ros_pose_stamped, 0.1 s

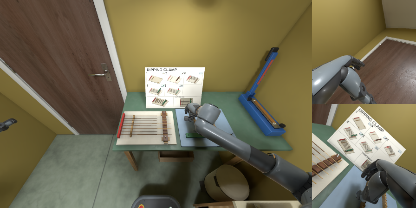R 570 -204 101, 11 -1 -99, 99 6 11, 40, tips 17 19 124, 26 74 125, 6 75 125, -13 40 66. L 340 484 393, 99 -10 10, -8 -97 -24, 96, tips 17 13 122, 29 -106 123, 6 -107 125, -18 -107 121. Base. Head 0 46. Camera 157 0 649, 69 0 -73, 0 -100 0
right_pose: {position: {x: 0.5705, y: -0.2038, z: 0.1013}, orientation: {x: 0.685, y: 0.727, z: 0.033, w: 0.044}}
right_gripper: {position: 0.0397}
right_thumb: {thumb_x: 0.0173, thumb_y: 0.0186, thumb_z: 0.1237}
right_index: {index_x: 0.0260, index_y: 0.0742, index_z: 0.1246}
right_middle: {middle_x: 0.0056, middle_y: 0.0752, middle_z: 0.1246}
right_ring: {ring_x: -0.0131, ring_y: 0.0401, ring_z: 0.0660}
left_pose: {position: {x: 0.3402, y: 0.4835, z: 0.3930}, orientation: {x: -0.660, y: 0.117, z: -0.740, w: 0.052}}
left_gripper: {position: 0.0960}
left_thumb: {thumb_x: 0.0169, thumb_y: 0.0127, thumb_z: 0.1220}
left_index: {index_x: 0.0291, index_y: -0.1060, index_z: 0.1235}
left_middle: {middle_x: 0.0056, middle_y: -0.1069, middle_z: 0.1246}
left_ring: {ring_x: -0.0180, ring_y: -0.1070, ring_z: 0.1210}
base: {forward: 0.0000, left: 0.0000, turn_left: 0.000}
head: {pan: 0.001, tilt: 0.798}

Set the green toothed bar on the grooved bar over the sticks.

right_pose: {position: {x: 0.5516, y: -0.2534, z: 0.0972}, orientation: {x: 0.655, y: 0.755, z: 0.011, w: 0.016}}
right_gripper: {position: 0.0406}
right_thumb: {thumb_x: 0.0164, thumb_y: 0.0181, thumb_z: 0.1237}
right_index: {index_x: 0.0261, index_y: 0.0759, index_z: 0.1246}
right_middle: {middle_x: 0.0056, middle_y: 0.0746, middle_z: 0.1246}
right_ring: {ring_x: -0.0131, ring_y: 0.0400, ring_z: 0.0670}
left_pose: {position: {x: 0.3400, y: 0.4830, z: 0.3941}, orientation: {x: -0.660, y: 0.118, z: -0.740, w: 0.053}}
left_index: {index_x: 0.0291, index_y: -0.1059, index_z: 0.1235}
base: {forward: 0.0000, left: -0.0001, turn_left: 0.000}
